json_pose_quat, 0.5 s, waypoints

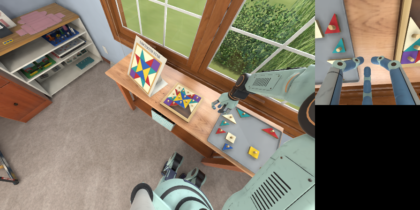R 484 106 80, -1 0 -100, 58 82 0, 21, tips 0 -19 146, 16 9 146, -16 9 146. Base. Camera 32 247 689, 35 27 -90, 60 -80 0
{"arm": {"position": [0.484, 0.106, 0.080], "rotation": [0.003, -0.303, -0.953, 0.000], "gripper": 0.021, "thumb": [0.000, -0.019, 0.146], "index": [0.016, 0.009, 0.146], "middle": [-0.016, 0.009, 0.146]}, "base": [0.000, 0.000, 0.000]}

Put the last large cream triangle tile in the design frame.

{"arm": {"position": [0.520, 0.004, 0.064], "rotation": [0.001, -0.384, -0.923, 0.005], "index": [0.015, 0.010, 0.146]}}
